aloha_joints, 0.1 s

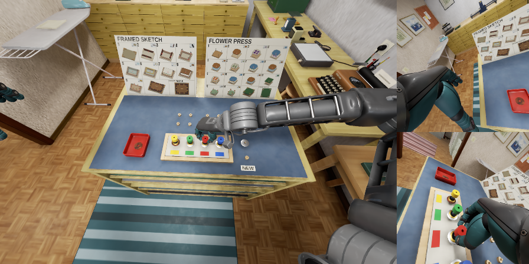R joints 120 63 -125 130 -109 44 -139, 461 -167 944, 0 0 -100, 83 56 0, 20, tips 15 29 124, 24 63 125, 7 64 125, -10 40 62. L joints 99 53 -61 99 75 -98 40, 560 272 1213, 0 0 -100, -100 0 0, 96, tips 15 12 123, 21 -106 124, 4 -106 125, -13 -107 122. Torso joints 522. Base. Head -24 58. Camera 223 -28 1432, 49 -22 -85, -41 -91 0
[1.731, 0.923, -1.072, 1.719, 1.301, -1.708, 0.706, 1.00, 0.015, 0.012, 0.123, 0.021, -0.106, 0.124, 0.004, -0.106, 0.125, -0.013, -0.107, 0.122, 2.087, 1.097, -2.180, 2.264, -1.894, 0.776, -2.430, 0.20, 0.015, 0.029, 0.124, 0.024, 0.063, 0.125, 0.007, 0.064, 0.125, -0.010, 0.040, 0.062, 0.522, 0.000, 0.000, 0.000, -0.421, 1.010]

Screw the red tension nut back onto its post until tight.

[1.730, 0.924, -1.072, 1.720, 1.301, -1.707, 0.707, 1.00, 0.015, 0.012, 0.123, 0.021, -0.106, 0.124, 0.004, -0.106, 0.125, -0.013, -0.107, 0.122, 1.976, 1.047, -2.050, 2.318, -2.116, 1.045, -1.926, 0.05, 0.017, 0.044, 0.120, 0.023, 0.056, 0.123, 0.006, 0.056, 0.122, -0.010, 0.040, 0.059, 0.522, 0.000, 0.000, 0.000, -0.421, 1.010]
